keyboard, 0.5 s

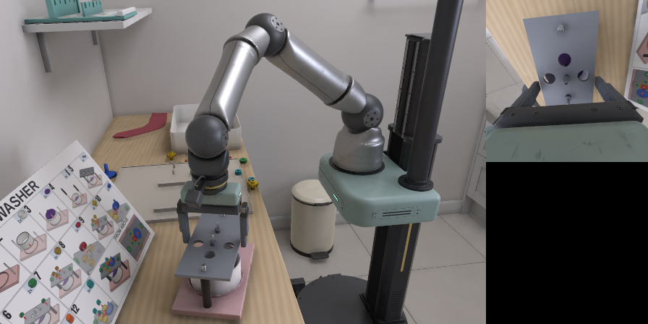R -70 465 629, 1 100 0, -99 1 15, 110. Base. Camera 1372, -1 42 91, 100 3 0

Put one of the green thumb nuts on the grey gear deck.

> a14 r47 w59 x72
